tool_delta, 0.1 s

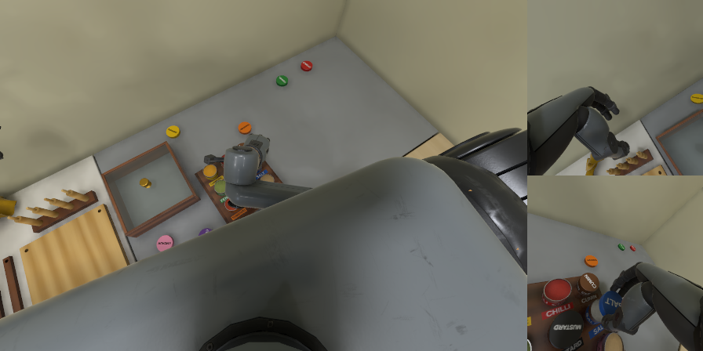R -29 637 309, 2 100 2, 30 -3 95, 44, tips 17 16 124, 26 76 125, 6 76 125, -14 43 56. L -533 380 222, 1 100 1, 56 1 -83, 53, tips 17 -12 124, 27 -81 125, 6 -81 125, -13 -41 66. Base. Head -23 69. Camera 749, 0 93 36, 100 0 0

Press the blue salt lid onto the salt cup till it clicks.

R500500509500500500485t501514498i500494499m500493499r500500500 L501500500500500500499t500500500i500500500m500501500r500500500 B500500500
